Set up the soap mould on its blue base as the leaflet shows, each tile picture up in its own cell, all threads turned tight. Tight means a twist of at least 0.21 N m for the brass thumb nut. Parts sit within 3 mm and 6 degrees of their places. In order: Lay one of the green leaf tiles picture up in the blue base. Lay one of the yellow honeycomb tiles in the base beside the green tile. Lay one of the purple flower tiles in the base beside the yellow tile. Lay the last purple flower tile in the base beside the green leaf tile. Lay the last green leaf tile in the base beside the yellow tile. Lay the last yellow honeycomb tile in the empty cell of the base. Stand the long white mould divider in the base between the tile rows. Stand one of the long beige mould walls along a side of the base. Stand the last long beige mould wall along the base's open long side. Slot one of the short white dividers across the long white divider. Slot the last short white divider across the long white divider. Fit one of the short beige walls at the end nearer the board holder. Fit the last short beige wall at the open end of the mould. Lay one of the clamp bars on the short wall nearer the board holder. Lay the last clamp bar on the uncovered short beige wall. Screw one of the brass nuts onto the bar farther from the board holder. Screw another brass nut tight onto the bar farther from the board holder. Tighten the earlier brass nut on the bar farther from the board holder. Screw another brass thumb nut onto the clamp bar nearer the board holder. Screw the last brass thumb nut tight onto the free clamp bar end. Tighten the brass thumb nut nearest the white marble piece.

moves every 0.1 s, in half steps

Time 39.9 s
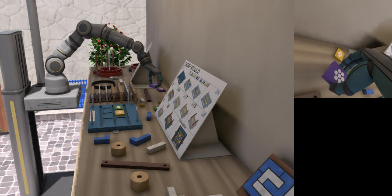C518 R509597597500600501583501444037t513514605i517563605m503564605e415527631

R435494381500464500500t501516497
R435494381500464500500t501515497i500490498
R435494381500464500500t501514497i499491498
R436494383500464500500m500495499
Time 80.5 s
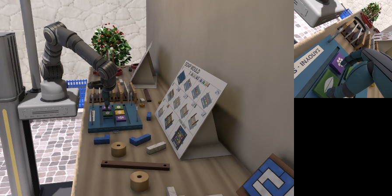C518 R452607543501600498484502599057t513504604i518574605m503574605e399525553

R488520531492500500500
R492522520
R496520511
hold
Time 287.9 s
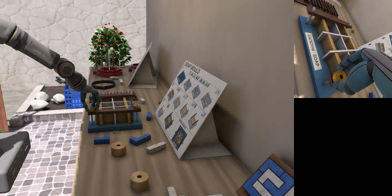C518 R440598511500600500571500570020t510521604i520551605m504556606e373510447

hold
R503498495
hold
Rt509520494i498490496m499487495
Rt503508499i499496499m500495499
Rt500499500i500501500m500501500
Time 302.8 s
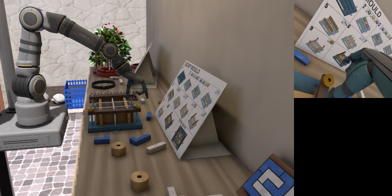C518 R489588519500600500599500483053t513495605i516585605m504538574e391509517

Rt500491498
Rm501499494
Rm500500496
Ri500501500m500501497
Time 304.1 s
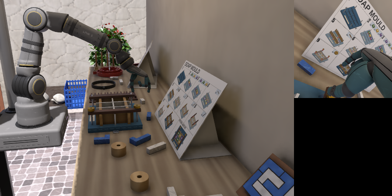C518 R493584530500600500600500492035t513508605i513574605m505537563e394511523

R549530614500476500500t500505500i500494500
R550532616500476500500i500495500
R550532616502474500500t500504500i500497500m500500499
R550530616502474500500t501514498i501486498m500500497
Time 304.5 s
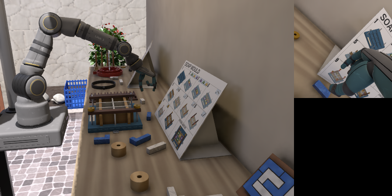C518 R501589550500600499600501506026t513513605i513566605m505537563e403517534

R550530616502474500500t500502500i500497500m500499500
R550530616502474500500t500497500i500502500m500500501
R550530616502474500500
R549530612502476500500
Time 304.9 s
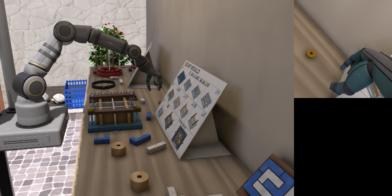C518 R510595571499600500598501522023t513515604i513564605m505537562e413526541

R545530605500478498500
R540534590500480498500
R528536562502486498500
R515538533
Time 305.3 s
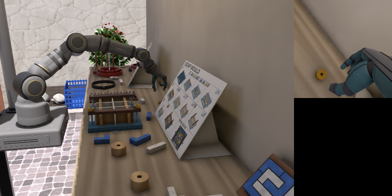C518 R517601587499600499594501533025t513514604i513565605m505537563e422538546

R506526511
hold
hold
hold
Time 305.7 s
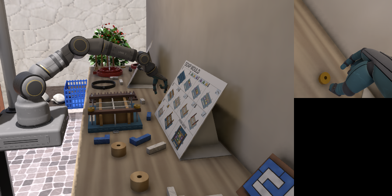C518 R517605589500600500594500534025t513514604i513565605m505537563e423541547

hold
hold
hold
R499498496
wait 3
R502514502
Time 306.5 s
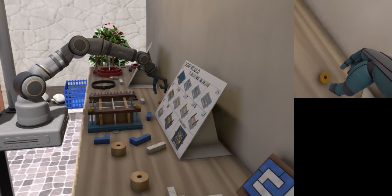C518 R517605588500600500594500534025t513514604i513565605m505537563e423540547

R505532505
R508556509
R508568509
R505564505
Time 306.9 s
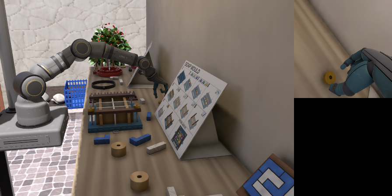C518 R518612590500600500594500534025t513514604i513565605m505537563e425545548

R502550502
R500528498
R500512498
hold
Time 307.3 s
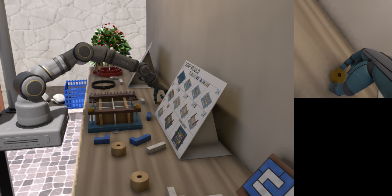C518 R518619590500600500594500534025t513514604i513565605m505537563e426548549

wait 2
Rt500503500i500498500
Rt500509500i500492500
Rt500512500i500489500
Rt500502500i500499500
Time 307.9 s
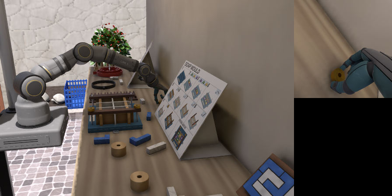C518 R518619590500600500594500534015t513520604i513559605m505537563e426548549

Rt500505499i500495499m500500498
Rt501511497i501490497m500500497
R500496498t502515496i502486496
R500480498500498500500t501514496m500500497
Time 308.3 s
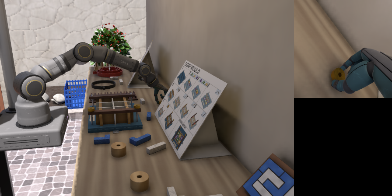C518 R518619590500600500594500534012t513522604i513557605m505537560e426548549

R497460497t501515496i502485496m500500497
R488432492500496500500e479462496
R476412485500494500500m500500497
R456404477500488500500
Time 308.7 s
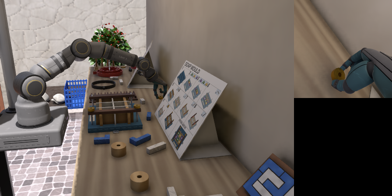C518 R517610589500600500593500536012t513522604i513557605m505537557e424542548

R437410466500484500500
R417432457498478500500m500500498
R405450449498476500500
R396468447498474500500
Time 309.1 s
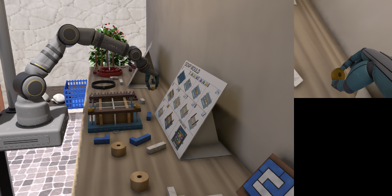C518 R504597583501600500589500547012t513522604i513557605m505537554e413525540

R394478445500472502500m500501498
R396484447500474502500
R405486451500476502500
R426490461498480500500
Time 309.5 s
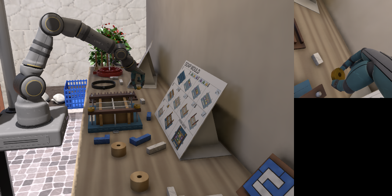C518 R487593574501600500580499560013t513522604i513557605m505538553e402514527

R449494472498486500500
R472496484498492502500
R488498492500496502500
hold
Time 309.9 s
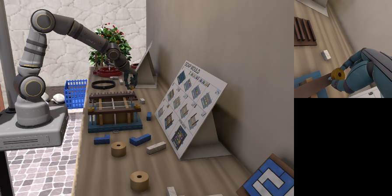C518 R480592570500600500576500565013t513522604i513557605m505538553e397511522

hold
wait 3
R500500498
R500504498
R500508498
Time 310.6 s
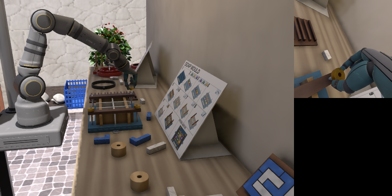C518 R479593570500600500576500565013t513522604i513557605m505538553e397511522

R500510498
R500512498
R500512498
R502510498
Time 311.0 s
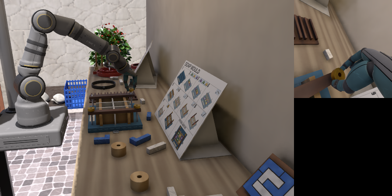C518 R479595570500600500576500565013t513522604i513557605m505538553e398512522

R502508498
R502508498
R500508500
R500508500
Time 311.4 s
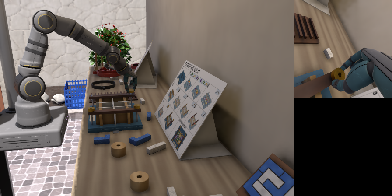C518 R479597570500600500576500565013t513522604i513557605m505538553e399512522

hold
hold
hold
R500502498498528500500
R500502498500556502500
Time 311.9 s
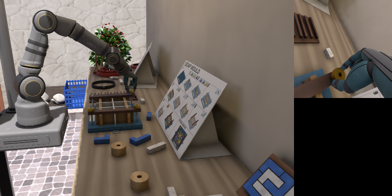C518 R479597570500600499578500563012t512523604i513558605m505538553e398512523

R500502498500578500500
R500502498502590500500
R500502498500598500500e449524597
R502500498500592498500
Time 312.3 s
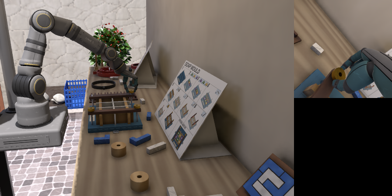C518 R479597570499600500598501518012t512523604i513558605m505538553e392513533

R502498500499562496500
hold
hold
R502500498
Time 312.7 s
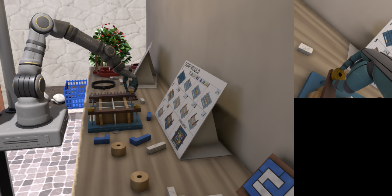C518 R479597570501600500600499491012t512523604i513558605m505538553e387517542

hold
Rt502509498i501491498
Rt500501500i500498500
R506500499t500499500i500501500
R517498504500502502500t500501500i500499500
R522498516t500501500i500499500
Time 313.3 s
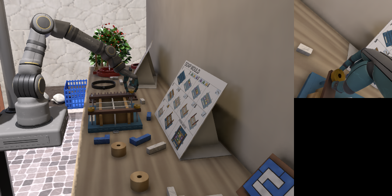C518 R480597571500600500600500490017t510518605i513558605m505538553e388517542

R511498541
R492500547t502507499i500499500
R474500522t503509499
R469500480500500500500t502503500m500499503
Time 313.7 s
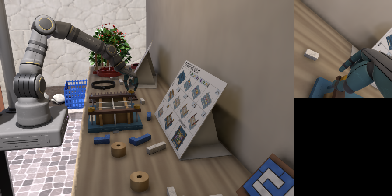C518 R479597576500600500599500490012t512523604i513557605m505538553e388519545

R475498440t501499500i500501500m500499506
R492498424m500498506
R507500419t500498500m500500505
R520500440i499490499m500500503
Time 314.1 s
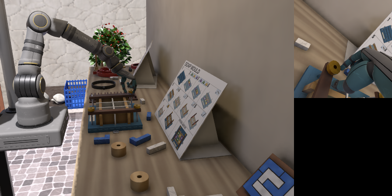C518 R477597564500600500600500490014t512521604i513560606m505536559e386515538

R536500486i499495499
R540500526i499499500m500500502
R529500557
R507500572
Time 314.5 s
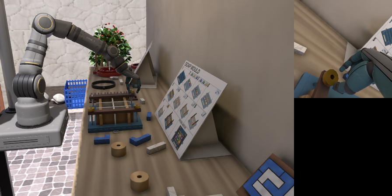C518 R483597568499600499599501490016t504518604i513558605m505536561e390517541

R489500574t505501500m500500501
R476500560t513506501
R467500519t512510500
R462498476t503503500
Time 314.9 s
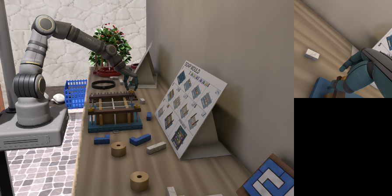C518 R478597576500600500599500490013t515521605i513558605m505536562e388519545

R472500438t499500500
R494500424
R512502415i499497499
R523500436i498489499
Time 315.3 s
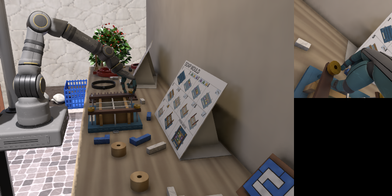C518 R477597565500600500600500490015t513521605i513560606m505536562e386515538

R537500484i500494499
R540500524i500499500
R527502558
R507500572
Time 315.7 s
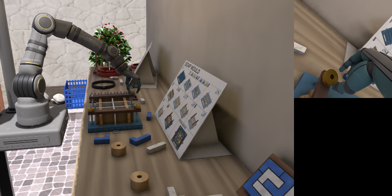C518 R483597568499600499599501490017t505518604i513558605m505536562e390517541

R488500576
R476498560t512506500
R467500517t511510500
R463498473t503503500
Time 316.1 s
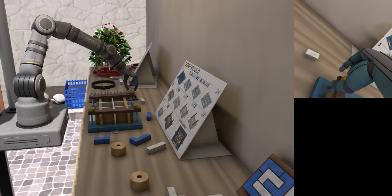C518 R478597576500600500599500490013t515521605i513558605m505536562e388519545

R474500438t499501500
R494500424t498499500
R512502415
R521500438i499490499
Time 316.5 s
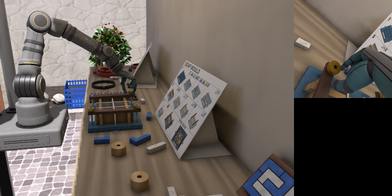C518 R477597565500600500600500490015t513521605i513560606m505536562e386515538

R537498484i499495499
R540500524i500499500
R527502558
R508502574
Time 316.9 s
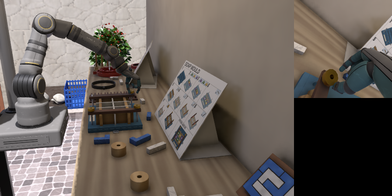C518 R483597568499600499599501490017t505518604i513558606m505536562e390517541

R488500576
R476500560t512506501
R465500518t511510500
R463498473t503504500
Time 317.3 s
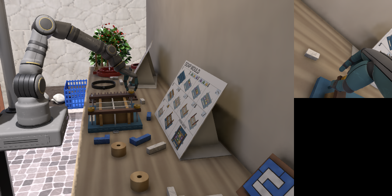C518 R478597576500600500599500490014t515521605i513558606m505536562e388519545

R474498438t500501500
R494500424t498499500
R513502417i499497499
R523502438i498489498
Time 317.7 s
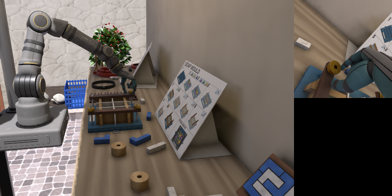C518 R477597565500600500600500490015t513521605i513560606m505536562e386514538

R537498484
R540500524i499499500
R527500558
R507502572
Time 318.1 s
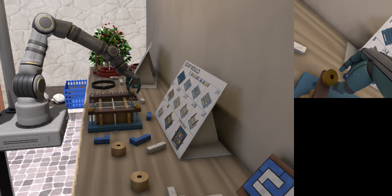C518 R483597568499600499599501490017t505517604i512558605m505536562e391517541

R488500576
R476500560t512507500
R467500517t510510499
R463498473t502503499
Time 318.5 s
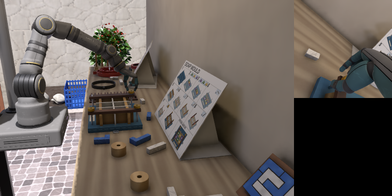C518 R478597576500600500599500490013t515521604i512558605m505536562e389519545

R474498436t499500500
R494500424
R512502415
R523502438i499489499
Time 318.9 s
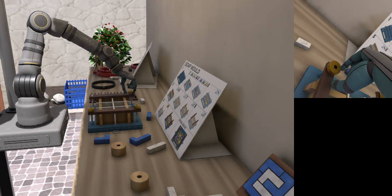C518 R477597565500600500600500490015t513520604i512560606m505536562e387514538

R537498484
R540500524i500499500
R527500558
R508502574
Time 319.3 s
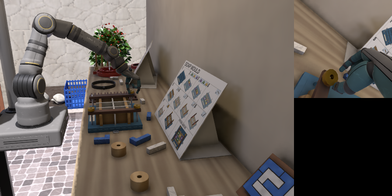C518 R483597568499600499599501490017t505517604i513558605m505536562e391517541

R488500576
R476500560t512506501
R467500517t510510500
R463498473t503504500
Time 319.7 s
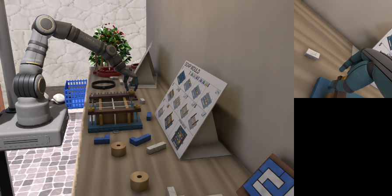C518 R478598576500600500599500490014t514521605i513558605m505536562e389519545

R474500438t499501500
R492500426
R511502430i499497499
R516502450i498489499
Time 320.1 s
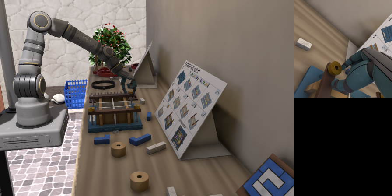C518 R477597566500600500600500490014t513521605i513560606m505536562e387515538

R516500480t500499500i500493499
R511500494i500498500
Ri500501500
hold
hold
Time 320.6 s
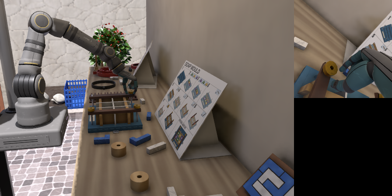C518 R479598565500600500600500490014t513520605i513558605m505536562e388515538

R517500502
R531500512
R531500538
R514500563
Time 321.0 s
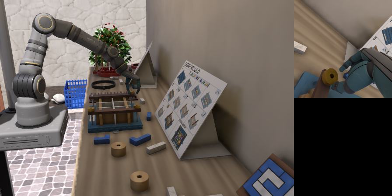C518 R483598567499600499599501490017t507517605i513558605m505536562e391516540

R493498573
R480498568t510506500e482514530
R469500529t511511499
R461500488t504504499
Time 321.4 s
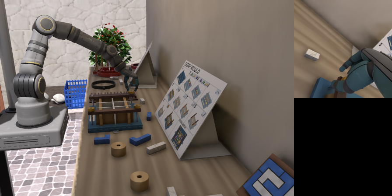C518 R479598577500600500599500490013t514521604i513558605m505536562e389519546

R470498447t500501500
R488500425t498499500
R509502418
R519502426i499491499
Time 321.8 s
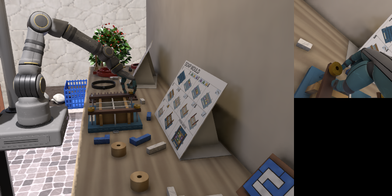C518 R477598566500600500600500490015t513521604i513561606m505536562e386515539

R533498472i500492499
R541500511i500498499
R533500550
R515500570i500501500
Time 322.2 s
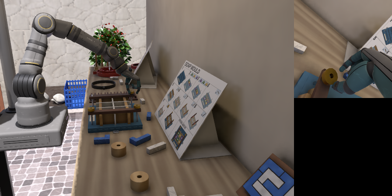C518 R483598567499600499599501490015t507519604i513558605m505536562e390516541

R494500575
R478498568t511504501
R468500533t514510500
R463500488t505505500
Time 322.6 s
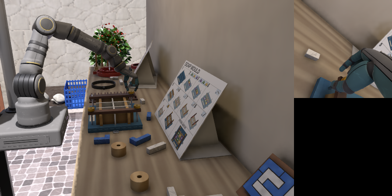C518 R479598577500600500600500490014t514520604i513558605m505536562e389519546

R470500447t500501500
R488500425
R507500419
R519502426i498491499
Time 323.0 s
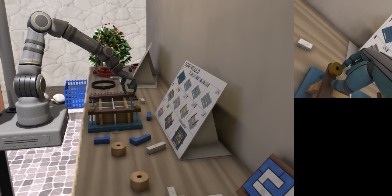C518 R477598566500600500600500490015t513521604i513562606m505536562e386515539

R532498470500500500500i499491499
R541500511i499498500
R533500548
R515500568i500501500
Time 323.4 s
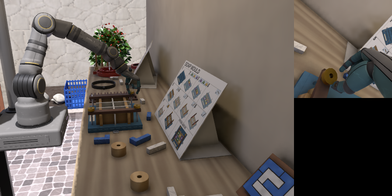C518 R483598567500600499600500490016t507519604i512558605m505536562e391516541

R494500567
R483500553t510504501
R486500530t513510500
Rt505506499
